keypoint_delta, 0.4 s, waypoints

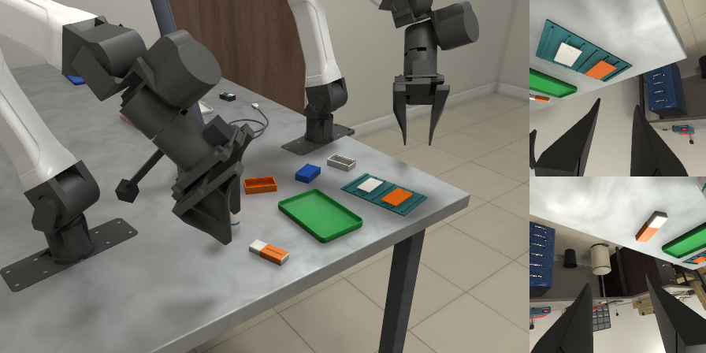R -56 336 489, 66 75 -6, 11 -2 99, 64. L 274 345 758, -10 77 -63, 96 -9 -26, 40. Camera 440, -1 48 88, 100 2 0

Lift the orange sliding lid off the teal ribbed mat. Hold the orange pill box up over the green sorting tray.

R536522616527494550489488540 L508536449427505505454506554
